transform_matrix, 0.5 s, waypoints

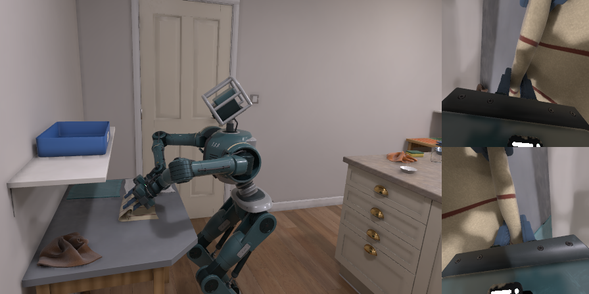R 524 -81 793, 79 6 -61, 61 -4 79, 22. L 534 37 793, 78 -13 -61, -61 3 -79, 19. Base. Camera 565 1397 1426, -32 -92 -24, -95 32 4
right matrix: -0.027 0.613 0.789 0.524 0.997 -0.040 0.065 -0.081 0.071 0.789 -0.611 0.793; gripper: 0.022
left matrix: -0.117 -0.613 0.781 0.534 -0.991 0.028 -0.127 0.037 0.056 -0.789 -0.611 0.793; gripper: 0.019
base: 0.000 0.000 0.000

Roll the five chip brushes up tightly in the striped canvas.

right matrix: -0.034 0.504 0.863 0.524 0.998 -0.033 0.058 -0.081 0.058 0.863 -0.501 0.791; gripper: 0.020
left matrix: -0.126 -0.495 0.860 0.535 -0.991 0.024 -0.132 0.037 0.045 -0.869 -0.493 0.793; gripper: 0.017
